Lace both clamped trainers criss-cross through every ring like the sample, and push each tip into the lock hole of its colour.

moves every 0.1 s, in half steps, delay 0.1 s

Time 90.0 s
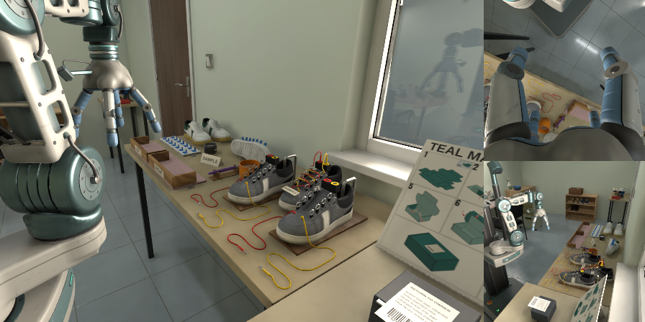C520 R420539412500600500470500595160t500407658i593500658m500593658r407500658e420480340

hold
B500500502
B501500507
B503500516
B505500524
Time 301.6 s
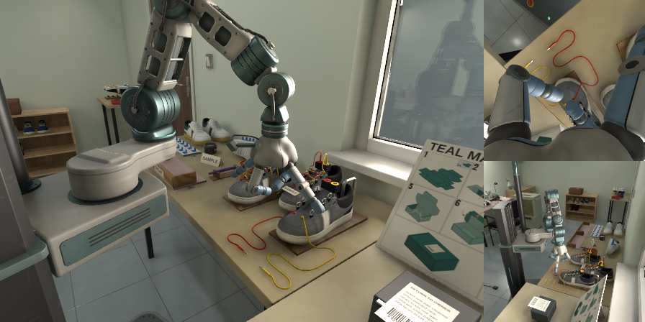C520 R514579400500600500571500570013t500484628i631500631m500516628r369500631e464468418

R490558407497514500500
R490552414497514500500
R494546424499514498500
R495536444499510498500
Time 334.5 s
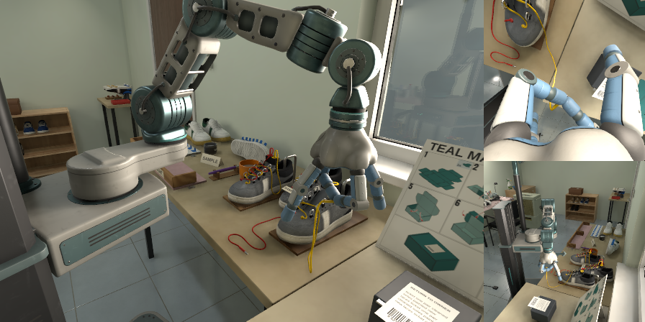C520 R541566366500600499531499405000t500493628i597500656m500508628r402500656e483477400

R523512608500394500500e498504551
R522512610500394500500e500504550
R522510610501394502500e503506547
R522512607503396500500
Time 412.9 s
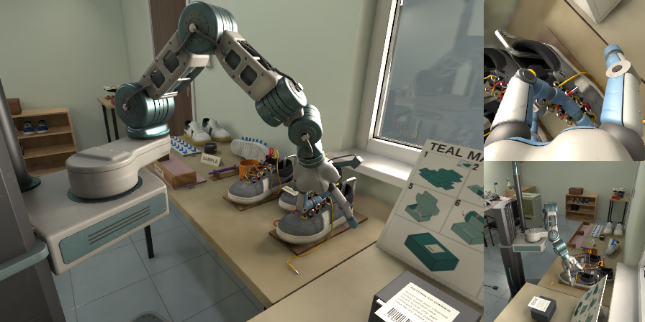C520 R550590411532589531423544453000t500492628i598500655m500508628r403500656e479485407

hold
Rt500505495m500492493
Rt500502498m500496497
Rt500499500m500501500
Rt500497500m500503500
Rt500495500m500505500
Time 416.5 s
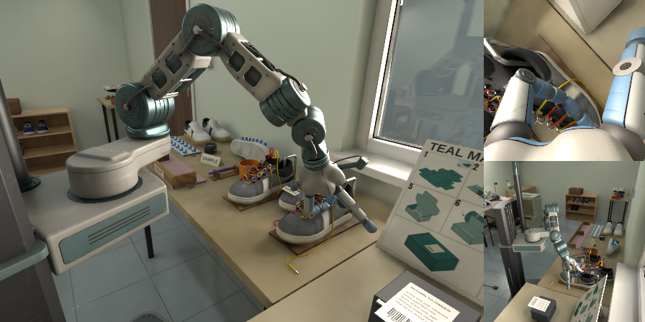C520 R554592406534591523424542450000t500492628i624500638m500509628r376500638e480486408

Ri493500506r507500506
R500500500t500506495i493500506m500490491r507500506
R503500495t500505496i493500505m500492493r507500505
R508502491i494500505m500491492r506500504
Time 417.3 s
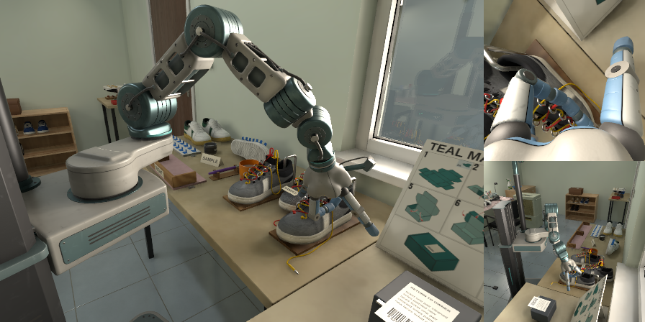C520 R556591402534591523424541450000t500493627i610500649m500507627r391500650e482486406

R509448477498502504500t500503497i499500500m500495495r504500502
R503442466498504510500t500504497m500494495
R493438445495506522500i498500501m500495495r501500500
R484442428494508534500t500504496i494500503m500493494r503500501
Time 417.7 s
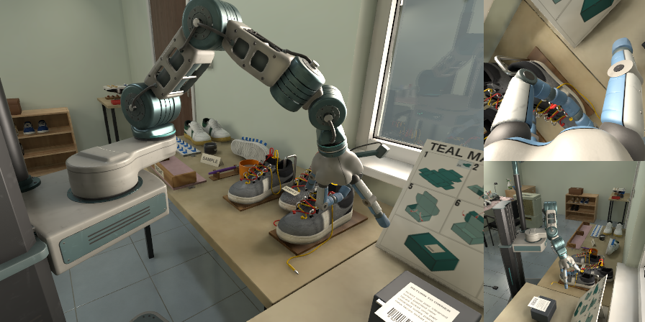C520 R557579396530593521421537450000t500493627i609500650m500507627r395500653e481483404

R476448413494510536500t500505495i493500504m500492493r505500502e527504467
R472458401493512532500t500506494i493500504m500491491r506500503
R464474389491514523500t500507493i494500503m500490490r505500502
R463488382490514516500t500508492m500489488
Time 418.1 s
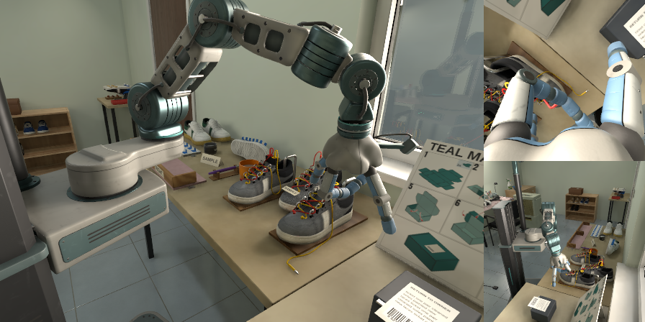C520 R551569376509598515411515456000t500493627i602500654m500507627r400500654e485482398

R464494376488514510500i496500502r502500501
R463496375488516507500
R463496375488516507500
R464496379487516506500e506518458
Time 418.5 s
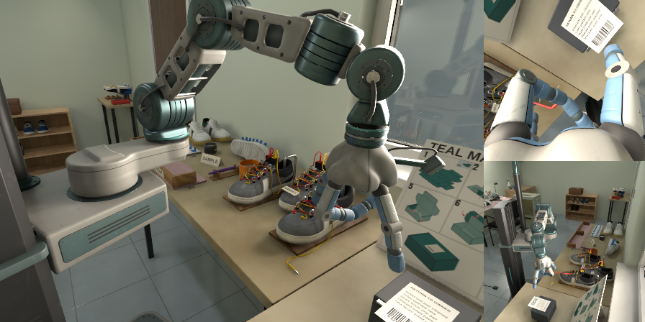C520 R543568349503600507406505466000t500493627i598500656m500507627r402500656e487483389

R468494394488512505500
R475490411493508504500
R484486428
R489486444t500505494i499500500m500492492r501500501
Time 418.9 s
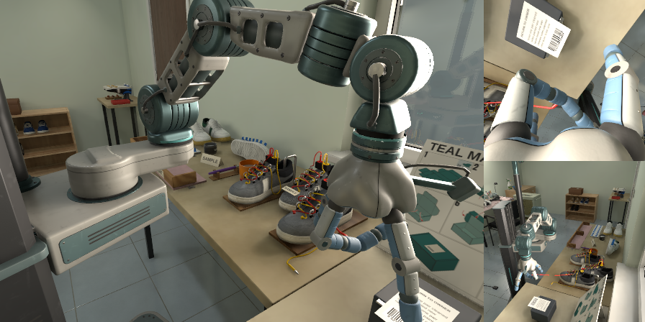C520 R537566327500600501404500473000t500493627i598500656m500507627r403500656e488486379

R492488465497500500500t500504496m500495495
R496492480r501500500
R499496490t500504496
hold
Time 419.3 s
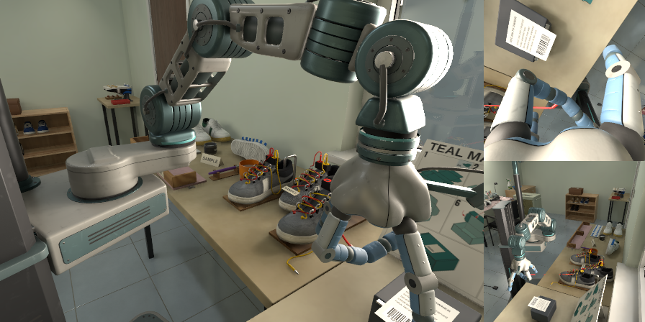C520 R536564320500600500404500473000t500493627i596500656m500507627r404500656e489486374

hold
hold
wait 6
R503498516
R505496537500498500500
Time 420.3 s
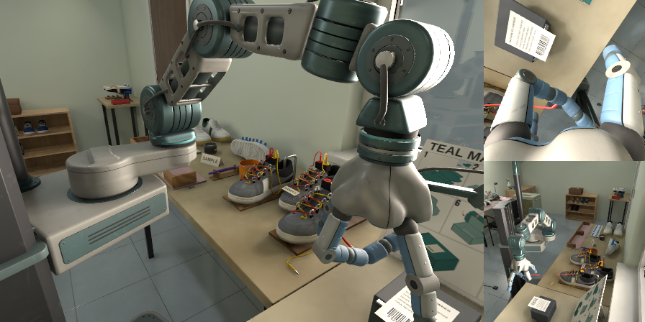C520 R535564320500600500404500473000t500493627i596500656m500507627r404500656e489487374

R510494565500490500500
R514496585500478500500
R517500595500452500500
R516504596501426502500
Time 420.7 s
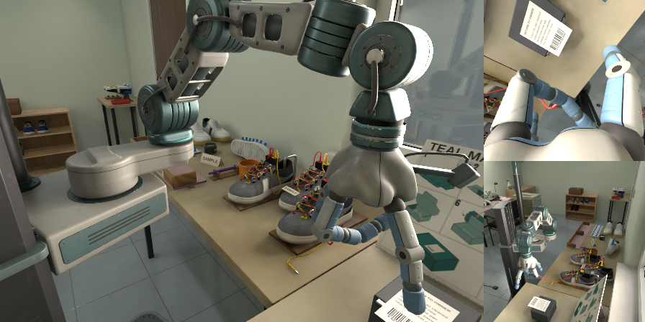C520 R538563332500600500406500465000t500493627i596500656m500507627r404500656e487484382

R515506592501408502500t500505495i501500500m500493494r499500500e489496556
R513508591500398500500m500492493
R513510591500394500500t500506494m500491492
R515510589501394502500t500507493m500490491
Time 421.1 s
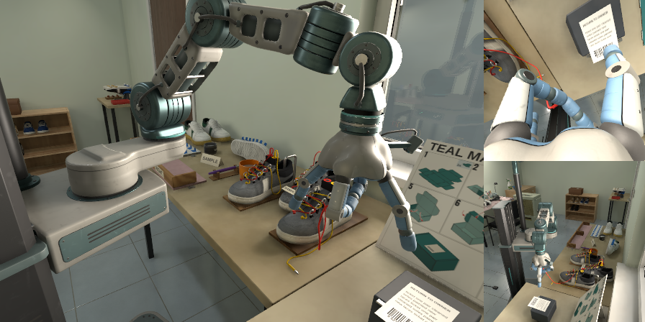C520 R541564353500600500446500416000t500493627i597500656m500507627r403500656e484481395

R516510588501394502500t500508492m500489489
R516508591500394500500
R513508591500394500500
R515510589500394500500
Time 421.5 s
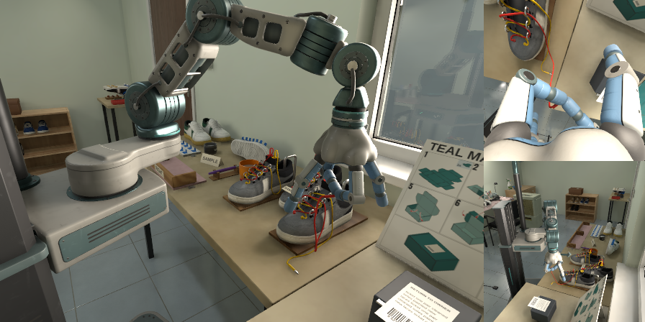C520 R544566372500600500522500402000t500493627i598500656m500507627r403500656e483480404

R515510589503394500500e495502538
R515508589501394502500e495506541
R515508589500394500500
R516508591500394500500
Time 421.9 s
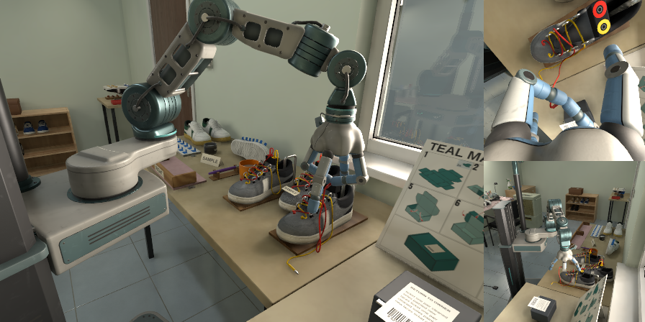C520 R547568391500600500585500447000t500493627i598500656m500507627r403500656e482480413

R515512586500398500500
R517512585500404500500
R519518578500424500500
R523524567500450500500
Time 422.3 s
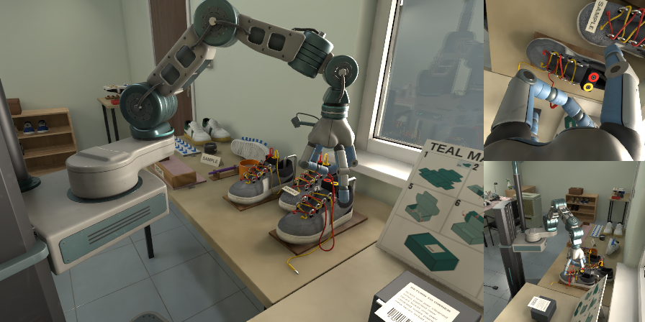C520 R551571410500600500598500520000t500493627i598500656m500507627r403500656e484481421

R522530552502476499500
R521532537502492499500t500507492i499500500m500490490
R515528521500498500500t500505495m500493494r501500501
R508524509t500504496m500495496
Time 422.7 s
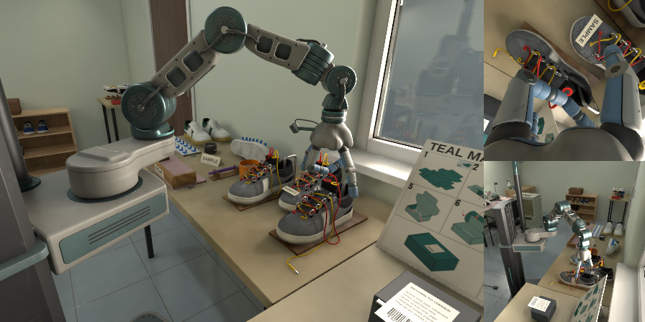C520 R555576421500600500590500543000t500493627i598500656m500507627r403500656e488485426

R503516503r501500500
R500508500
Rr499500499
hold
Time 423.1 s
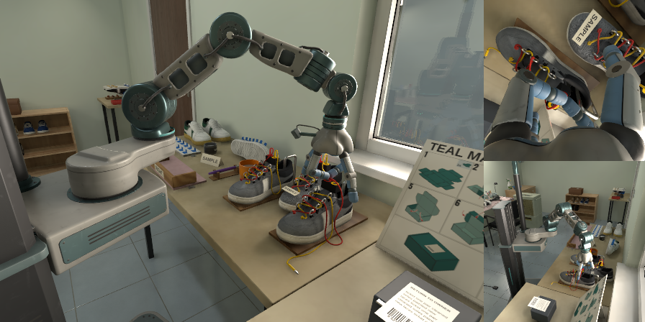C520 R556580423500600500590500543000t500493627i596500656m500507627r404500656e490487427

hold
Rt500502498m500497498
Rt500501500m500501500r501500500
Rt500498500m500502500
Rt500495500m500504500
Rt500491500i508500496m500508500r492500496
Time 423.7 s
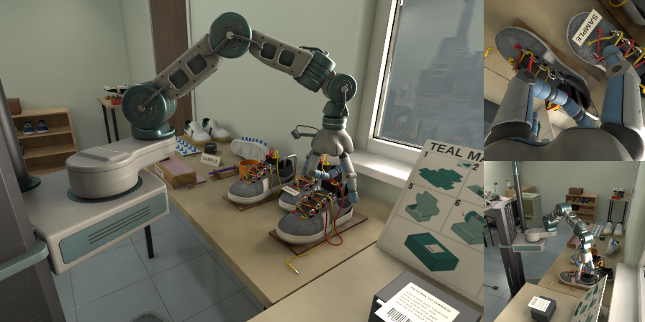C520 R556581423500600500590500543000t500493628i596500656m500508628r404500656e490487426

Rt500493500i517500490r483500491
Ri518500490r483500491
Ri517500488r482500489
R502502496i513500490r487500490
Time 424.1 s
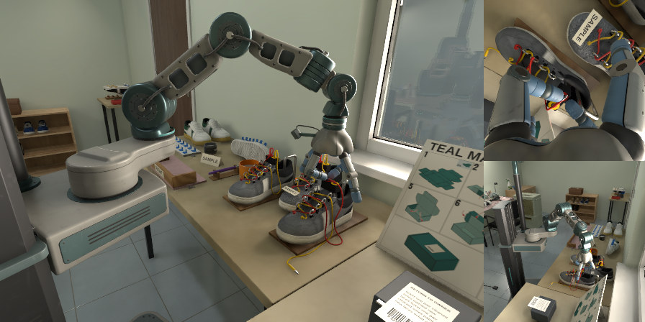C520 R556581423500600500590500543012t500484627i610500649m500516628r391500649e490487426

R508502485r490500492e503512495
R512502477i505500496e509512489
R512502474
R509502479
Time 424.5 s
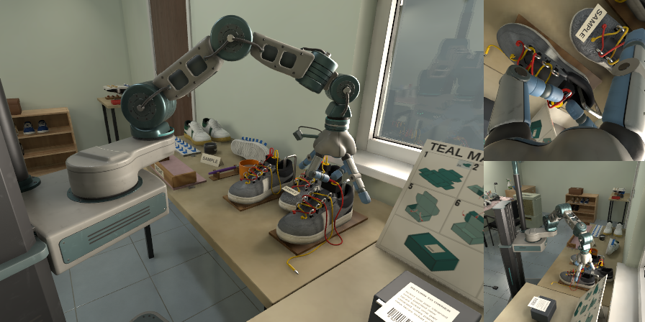C520 R558581421500600500590500543013t500484627i622500640m500516628r378500640e491488425

Ri501500499r499500499
hold
R500500500
hold
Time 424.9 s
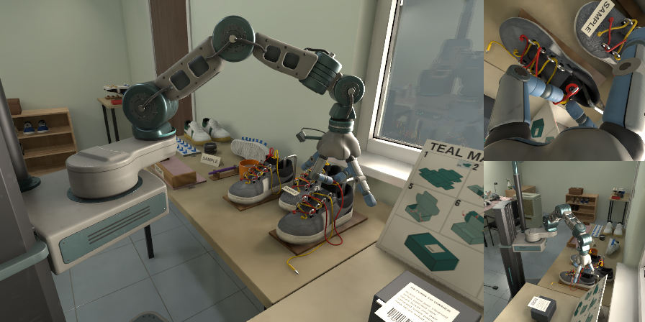C520 R559581418500600500590500543013t500484627i624500639m500516628r376500639e492489424

hold
hold
hold
hold
